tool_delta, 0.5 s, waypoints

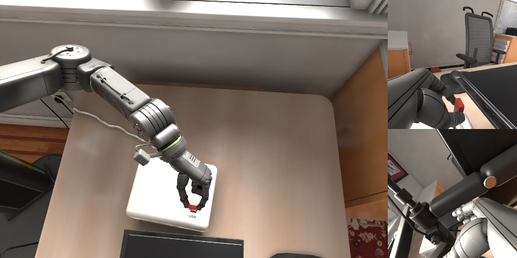R -489 366 -216, 41 29 86, 87 14 -47, 81, tips 13 -10 103, 18 89 104, 3 90 105, -11 90 102, -24 88 86. L -16 610 73, -6 68 -73, -98 9 17, 7, tips 13 -25 105, 13 -51 105, 6 -38 53, -8 -36 47, -19 -35 43. Camera 781, -2 93 38, 100 3 0

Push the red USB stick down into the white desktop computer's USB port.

R500500500500500500500 L497501505499501499493t501494499i500505499m500501502r500501502l501501502
